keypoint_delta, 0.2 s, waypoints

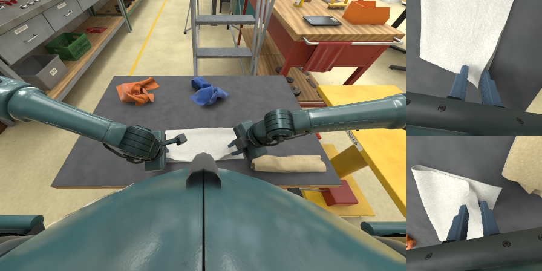R 109 473 278, -35 91 21, 38 35 -86, 21. L -132 475 253, 6 94 35, 8 34 -94, 21. Base. Head 0 54. Camera 1299, 0 81 58, 100 0 0

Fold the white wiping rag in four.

R502497499497501500501502491 L500498500500502489500501498 B500500500
